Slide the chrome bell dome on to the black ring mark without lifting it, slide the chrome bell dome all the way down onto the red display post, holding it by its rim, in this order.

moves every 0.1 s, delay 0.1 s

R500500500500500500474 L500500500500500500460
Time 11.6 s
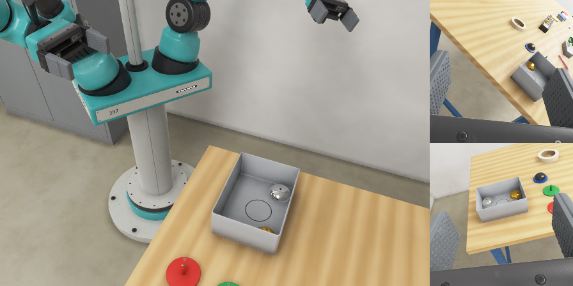C543 R441588399588515455454504411094 L582597466519515403408469477094

R507502498494495503500 L493505496503502500460
R518506494485488509500 L483513490508504499460
R528510491478482513500 L474521484512506498460
R532511491473479513500 L469525481514508497460
R533512489470477513500 L466528479516509496460
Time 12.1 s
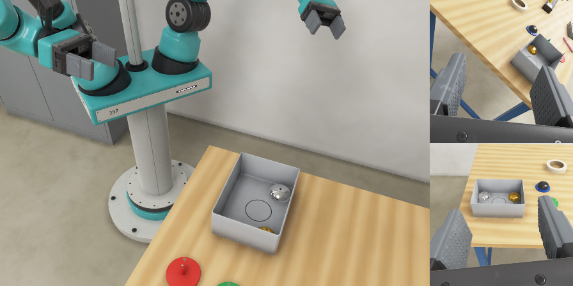C543 R449591397594518469474476406068 L574603461513527404405474480062

R532512490470477512500 L465527479516509495460
R532513490469477511500 L465527478515509493466
R530512490469478509500 L467526479514509492500
R529513490469477508500 L467525479514509490500
R529513490469477508500 L467524479513509489500
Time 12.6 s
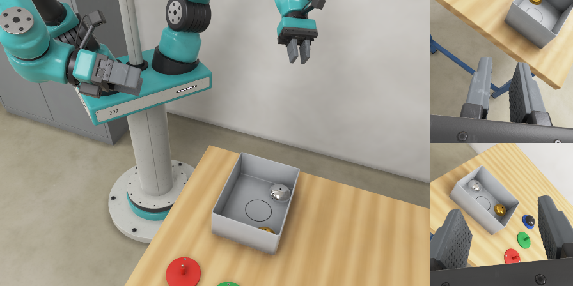C543 R465597392596526496516430430068 L557616451503549413401488490021

R529514490469476508500 L468524478511508488500
R528514490469476507500 L469524478510508486500
R524512492474479505500 L473520481508507487500
R518509494480484503500 L479515485505506490500
R515508495484487502500 L484512488504505492500
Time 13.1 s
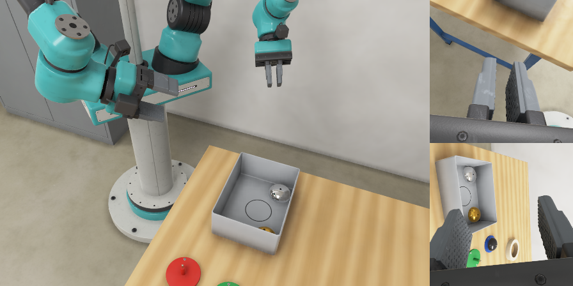C543 R481605387588543519545411496068 L539629438505566425401514506014

R514508494485487503500 L485511489504504493500
R517510493480483503500 L481514485503505490500
R522513491475478504500 L476517479503507486500
R525516490472475504500 L472518475501508484500
R526516490471473504500 L470518474500509483500
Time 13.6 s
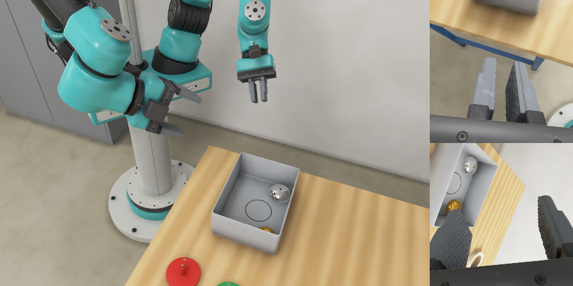C543 R491610383577557528542421544068 L528637430510569428408533519014

R524516489472472505500 L471518475499508483500
R524516489473472505500 L471518474497508483500
R524517489474471505500 L471517472495509484500
R524517489474470506500 L471516471494509485500
R523518489476470507500 L471516470492509486500
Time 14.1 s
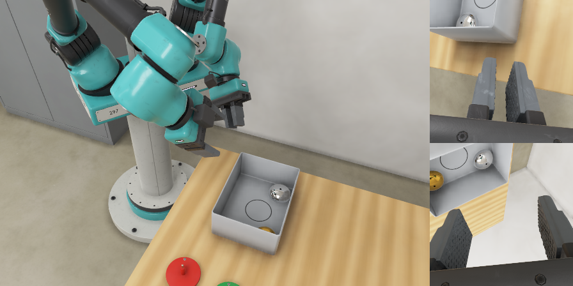C543 R504619377555578529508460591068 L513647415518561423426561530014

R523518489476469507500 L470515470490509487500
R522518488477469508500 L474512473490508490500
R523517488478468509500 L479510478490507493500
R522518488479468511500 L488506487493505496500
R521519488480468512500 L495502495
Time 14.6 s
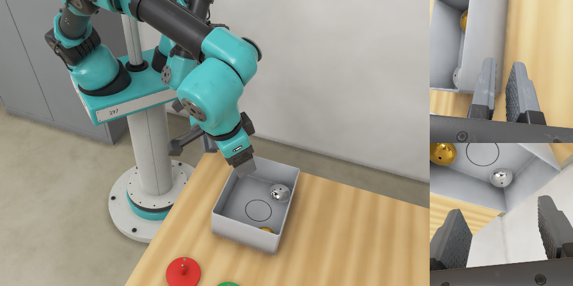C543 R515628371531593519460495591068 L500653402517545412443577528014

R521519488481468513500
R520519488483468514500
R518517489485470514500
R516517490486473514500
R511511493491483510500
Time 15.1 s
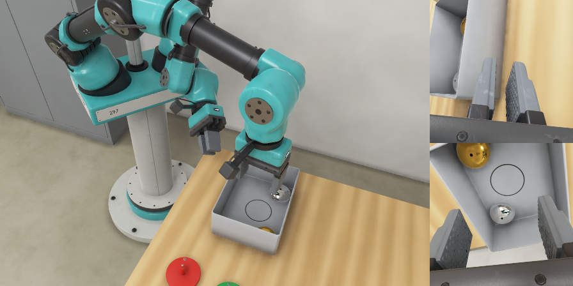C543 R526637365502600496415504552068 L499654401516542411445579527014

R505504497496494504500
hold
R500499501500500500500
hold
R500501500500500500495
R502504506 L502504496
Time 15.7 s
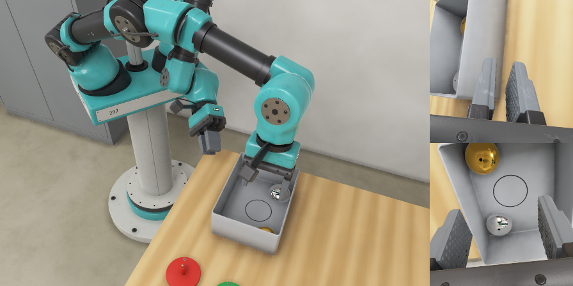C543 R529640363494599487407500538068 L499654401516542411445579527014

R505508516 L506508490
R508511524 L508511487
R509513527499500500500 L508510486
R509515528 L508511486
R509516528 L508510487
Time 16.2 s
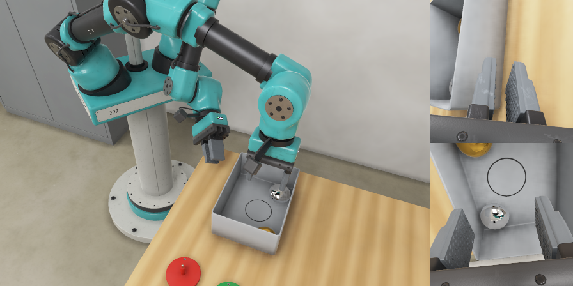C543 R532645372494599486407500538063 L502658396516542411445579527014

R508521523 L508509489
R507525515500500500500 L507506491
R506528509 L506503494
R504528505 L506501497
R502526501
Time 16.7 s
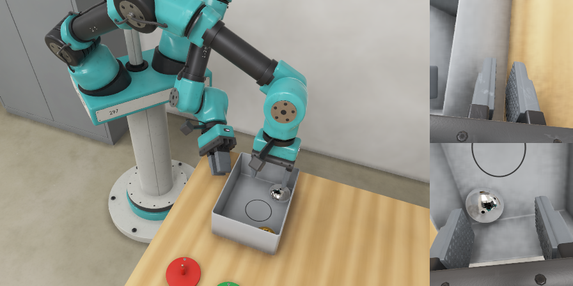C543 R536657383494599486407500538063 L505662390516542411444579527014

R502519500 L502500499
R501513500
R500510500 L500500500
R500507500
hold
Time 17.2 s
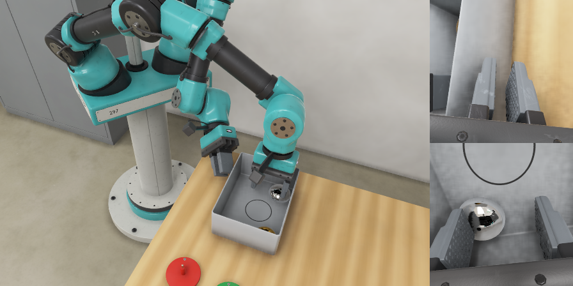C543 R537666383495599486407500538063 L507662390516542411445579527014

R500504500500500501500
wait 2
R498503499 L501500500
R497502498
R495502496 L502500499
R493501495
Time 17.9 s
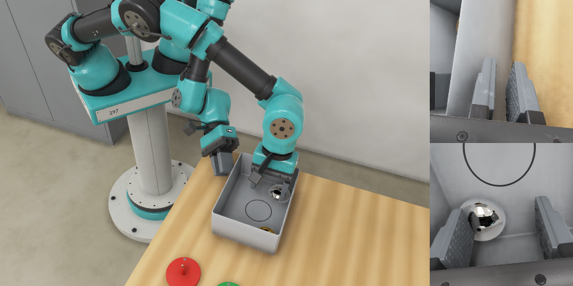C543 R536666383495599486407501538063 L507662390516542411445579527014

R490501492
R487501489
R484501487
R483501486
R483502485
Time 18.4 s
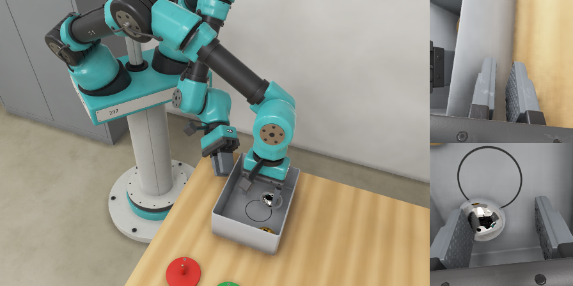C543 R530666378495599486407500538063 L507662389515542411445579527014

R484502486
R485501488
R486501489
R492501494
hold
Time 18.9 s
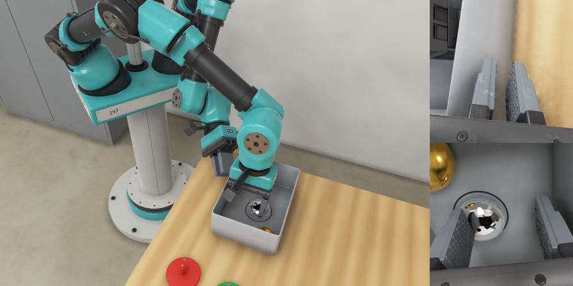C543 R522666371495599486407500538063 L507662389516542411445579527014

R499502499
hold
hold
R500499500
R502496500
R509497498
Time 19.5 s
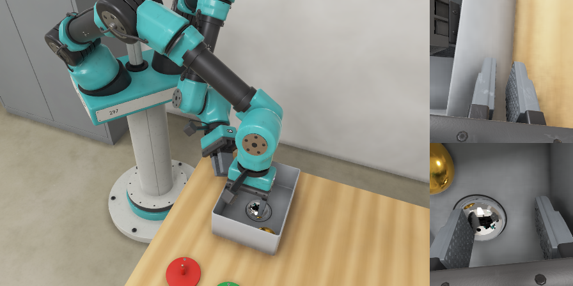C543 R522666371495599486407500538063 L507662389516542411445579527014

R515501496501500500500
R515507496
R511511497
R507512499
R502510500
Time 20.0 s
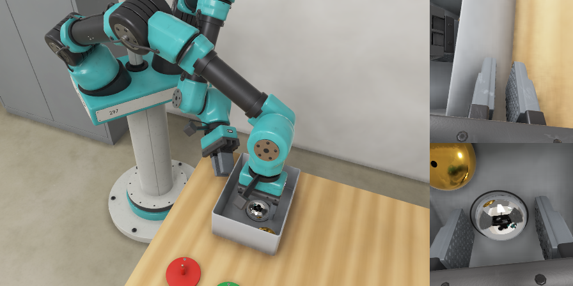C543 R528669369494599487407500538063 L507662389516542411445579527014

R500505500
hold
hold
R500500500500500500496
hold
R500500500501500500496
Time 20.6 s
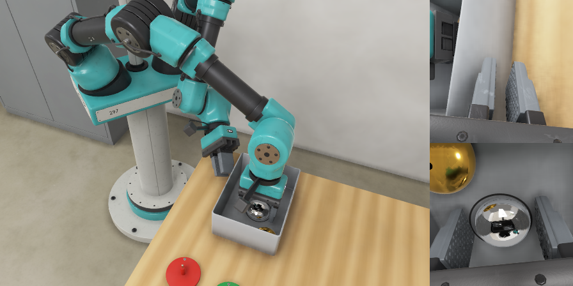C543 R529671369494599487407500538063 L507662389516542411445579527014

R500500500500500500496
R500500499500500500496
R500500500500500500496
hold
R500500500500500499496
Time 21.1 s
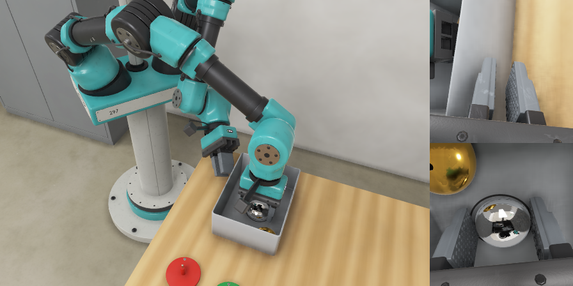C543 R529671369494599487407500538054 L507662389516542411445579527014

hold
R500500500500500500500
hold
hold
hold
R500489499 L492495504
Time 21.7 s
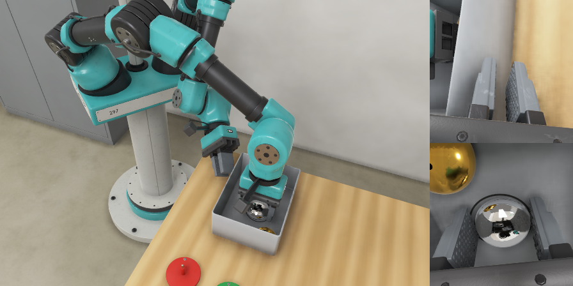C543 R529671369495599487407500538053 L507662389516542411445579527014

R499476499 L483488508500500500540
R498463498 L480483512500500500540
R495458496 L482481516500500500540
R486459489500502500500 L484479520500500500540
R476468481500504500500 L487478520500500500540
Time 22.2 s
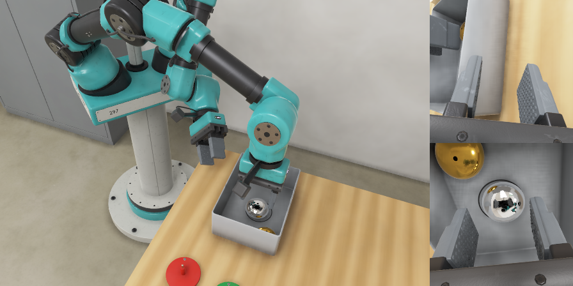C543 R527654368495599487407500538052 L499654396516542411445579527043

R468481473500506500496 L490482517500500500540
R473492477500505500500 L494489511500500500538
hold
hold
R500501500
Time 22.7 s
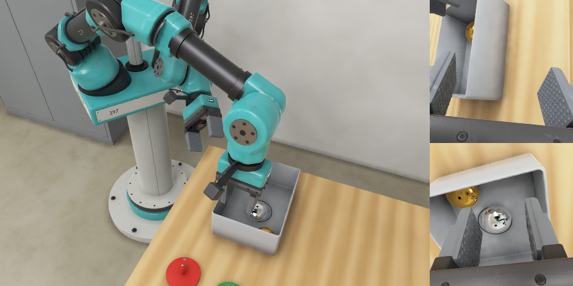C543 R516647358494599487410501544046 L495648402516542411445579527088

L500500500
R503504502500499500517
R509511507
R515519512500498500500
R518524514499497501500
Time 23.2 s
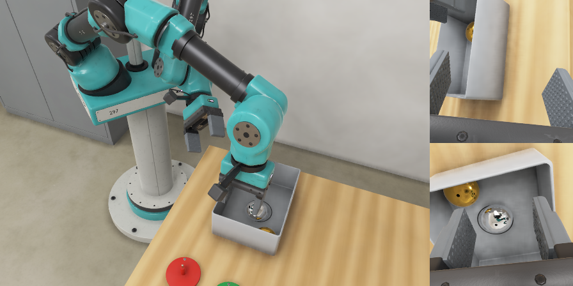C543 R518651360494599487410501543063 L495648402516542411445579527094

R519526515499496501500
R518526514499496500500
R514527512
R508526507500499500500
R503522502
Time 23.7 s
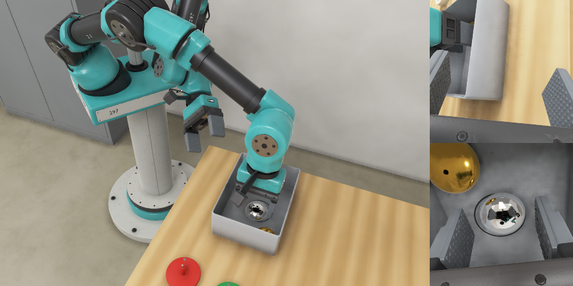C543 R527665367494599486408500538063 L495648402516542411445579527094

R500516500
R500510500
hold
R500501500
R500500500500500500496
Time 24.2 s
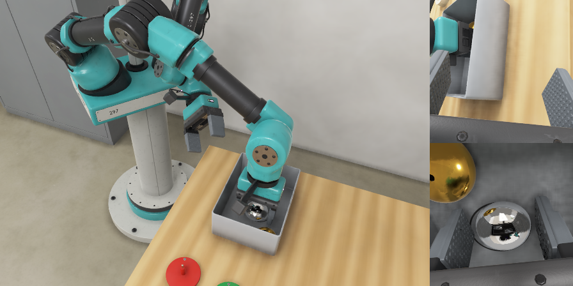C543 R527671368494599486407500538063 L495648402516542411445579527094

hold
R500500500500500500496
R500500500500500500496
R500500500500500500496
R500500500500500500496
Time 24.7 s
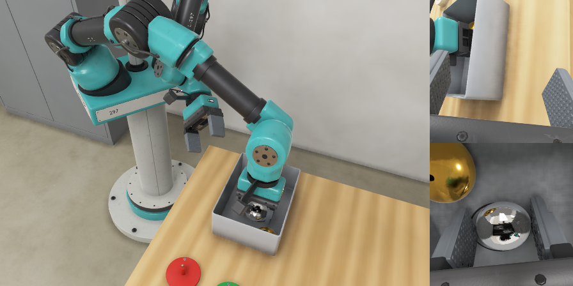C543 R527671368494599486407500538054 L495648402516542411445579527094

hold
R500500500500500500496
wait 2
R499489500
R499476499
R498464498
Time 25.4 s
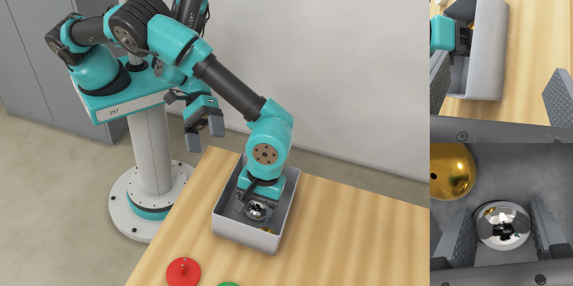C543 R527668368494599486407500538054 L495648402516542411445579527094

R496460496
R488459490500501500500
R479467483500503500500
R470478474500506500500
R464491468500507501500
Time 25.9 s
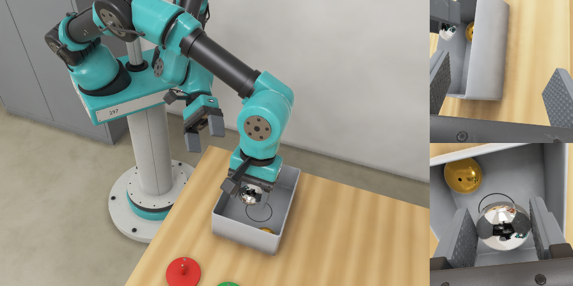C543 R520648362494599486409501541054 L495648402516542411445579527094

R460499465500508501500
R462501467500507500500
R461503467500507500500
R463504468500507500500
R468507472500506500500
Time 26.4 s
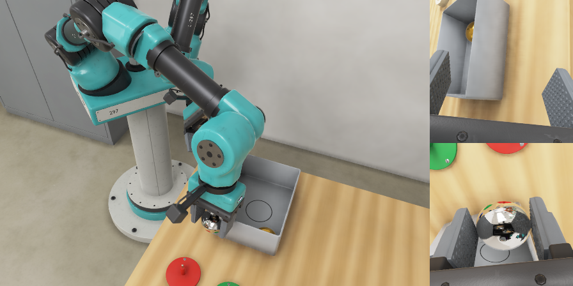C543 R500648343492599487415500553054 L495648402516542411445579527094

R474508477500505500500
R477511480499505500500
R478512481499505500500
R482511485500504500500
R486510488500503500500
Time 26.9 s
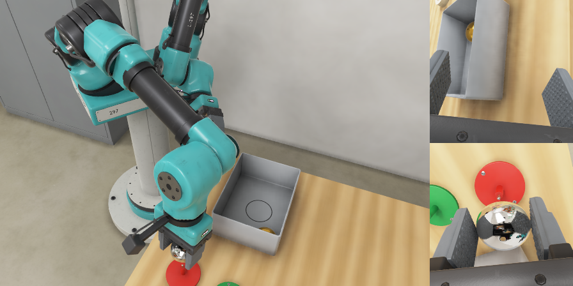C543 R486653331491599488421500561054 L495648402516542411445579527094

R493506494
hold
R499499500
hold
hold
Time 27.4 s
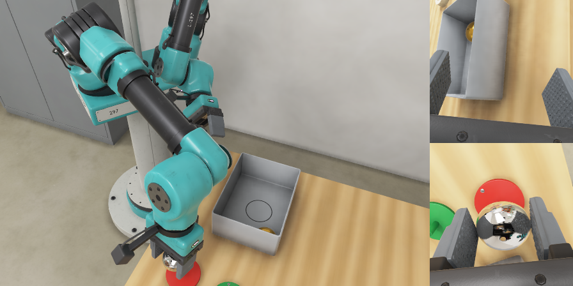C543 R483655329491599488422500562054 L495648402516542411445579527094

hold
R504509499
R508519499
R507523500
R504521500
R502516500
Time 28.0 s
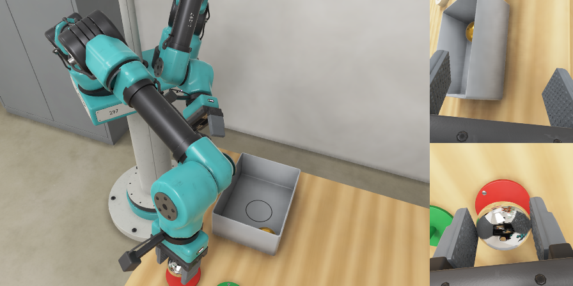C543 R486662329490599488422500563054 L495648402516542411445579527094

R501511500
R500507500
R500506500
R500506500
R500506500
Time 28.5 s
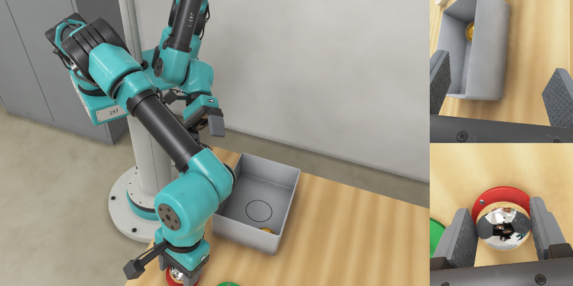C543 R486668329491599488422500562054 L495648402516542411445579527094

hold
hold
R500501500500500500510
R500501500500500500509
hold
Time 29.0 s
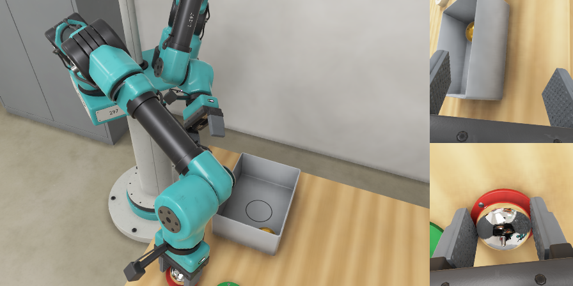C543 R486669329491599488422500562059 L495648402516542411445579527094

hold
R500498500
R500489501
R499478502500500500531
R498470504498500499500
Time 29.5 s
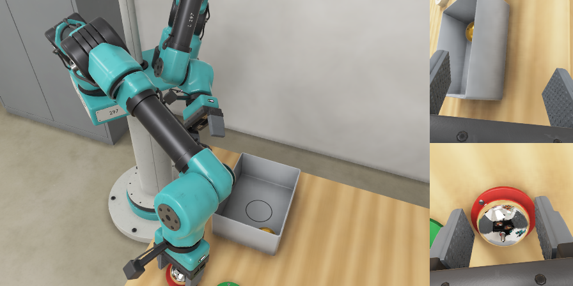C543 R486666329491599488422500562063 L495648402516542411445579527094

R496468507495500498500
R493465511491500495500
R491463515488500493500
R490461517486500493500
R491465517487500493500
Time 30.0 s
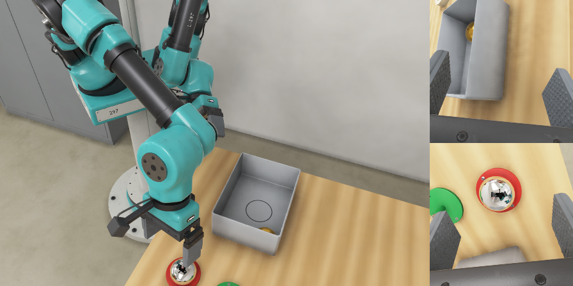C543 R483648335498596473423516561094 L495648402516542411445579527094

R492473515489500493500
R494480511492500495500
R498490506
R500496502499500499500
hold
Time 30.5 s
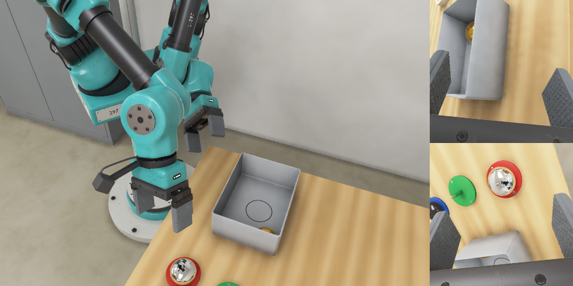C543 R480636340506591459425531558094 L495648402516542411445579527094

hold
hold
hold
hold
hold
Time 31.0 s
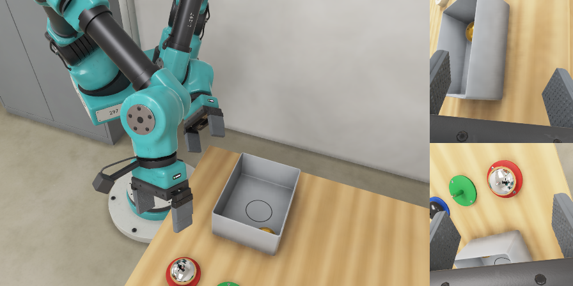C543 R480636340507591459425532558094 L495648402516542411445579527094

hold
hold
hold
hold
hold
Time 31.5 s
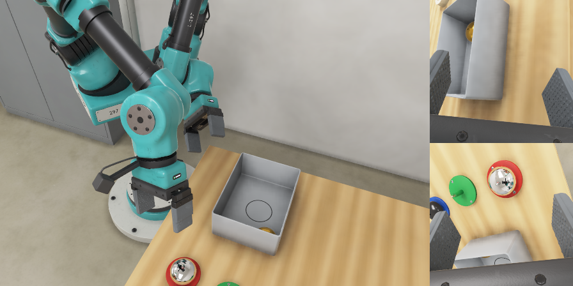C543 R480636340507591459425532558094 L495648402516542411445579527094

done
